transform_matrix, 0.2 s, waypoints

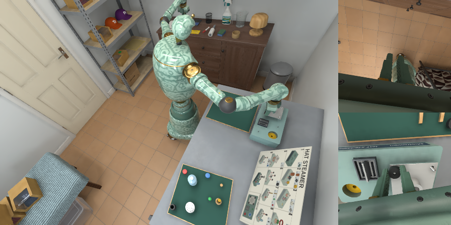R 411 -583 109, 0 -1 -100, 65 76 -1, 23. L 364 659 233, -1 0 -100, 62 -78 -1, 11. Base. Camera -218 -971 1072, 4 58 -81, 92 -33 -19
right matrix: -0.760 0.650 -0.004 0.411 0.650 0.760 -0.006 -0.583 -0.001 -0.007 -1.000 0.109; gripper: 0.023
left matrix: 0.784 0.621 -0.009 0.364 0.621 -0.784 0.004 0.659 -0.005 -0.009 -1.000 0.233; gripper: 0.011
base: 0.000 0.000 0.000

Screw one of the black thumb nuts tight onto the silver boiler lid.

right matrix: -0.552 0.834 -0.006 0.412 0.834 0.552 -0.005 -0.584 -0.001 -0.007 -1.000 0.110; gripper: 0.021
left matrix: 0.783 0.621 -0.009 0.364 0.621 -0.783 0.004 0.659 -0.005 -0.009 -1.000 0.233
